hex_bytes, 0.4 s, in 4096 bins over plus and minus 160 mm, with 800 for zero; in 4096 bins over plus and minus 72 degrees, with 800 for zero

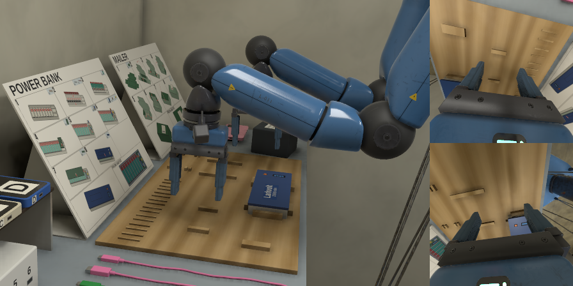R 127 348 1246, 4 100 -5, 98 -4 -17, 94. L -8 352 905, 0 100 0, -99 0 16, 72. Base. Camera 435, 2 28 96, 100 -7 0

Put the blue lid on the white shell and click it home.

8697CF7FC8008008000008008008008008008003B1800800800
